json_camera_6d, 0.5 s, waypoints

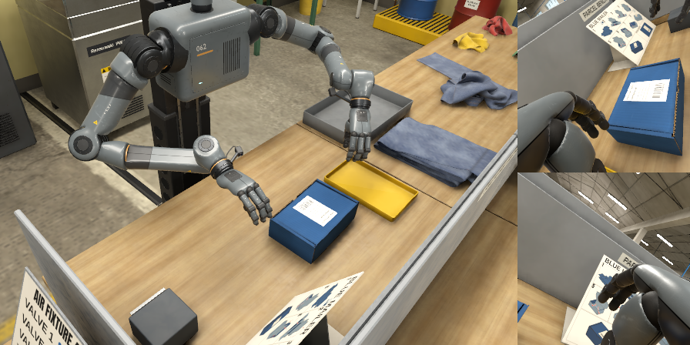R -3 108 1107, 38 89 23, 50 1 -87, 60, tips 17 8 124, 27 84 125, 6 85 125, -16 85 121. L 290 -71 1341, -13 81 57, -8 -58 81, 61, tips 17 -8 123, 27 -85 125, 6 -85 125, -16 -85 121. Base. Camera 1804, 5 -76 -65
{"right": {"position": [-0.003, 0.108, 1.107], "rotation": [0.776, -0.449, 0.444, 0.502, 0.012, -0.865], "gripper": 0.060, "thumb": [0.017, 0.008, 0.124], "index": [0.027, 0.084, 0.125], "middle": [0.006, 0.085, 0.125], "ring": [-0.016, 0.085, 0.121]}, "left": {"position": [0.290, -0.071, 1.341], "rotation": [-0.988, -0.064, -0.140, -0.077, -0.579, 0.812], "gripper": 0.061, "thumb": [0.017, -0.008, 0.123], "index": [0.027, -0.085, 0.125], "middle": [0.006, -0.085, 0.125], "ring": [-0.016, -0.085, 0.121]}, "base": [0.000, 0.000, 0.000]}

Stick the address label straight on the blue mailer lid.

{"done": true}
